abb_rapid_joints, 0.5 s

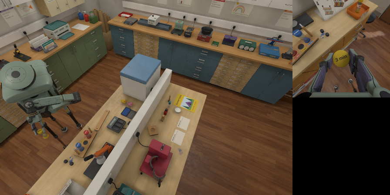R joints -71 106 29 138 65 98 -65, 517 -51 236, 56 -15 -81, -26 -96 0, 42. Torso joints 590. Base. Camera 1493 372 1384, -53 36 -77, 56 83 1
MoveAbsJ [-70.6,106.2,29.3,137.7,64.6,97.7,-64.7], vmax, fine, tool0;
g_MoveTo 42.1;
Set_torso [589.9];
Set_base [0.0,0.0,0.0];

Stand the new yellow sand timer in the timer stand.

MoveAbsJ [-70.7,106.2,29.2,137.7,64.6,97.7,-64.7], vmax, fine, tool0;
g_MoveTo 32.5;
Set_base [80.6,-63.6,16.1];
